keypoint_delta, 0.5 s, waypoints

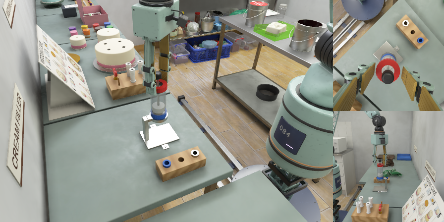R -27 401 648, -1 100 0, -45 0 -89, 71. Camera 652, 0 63 78, 100 -1 0

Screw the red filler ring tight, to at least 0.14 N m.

R501499501489500479509500519
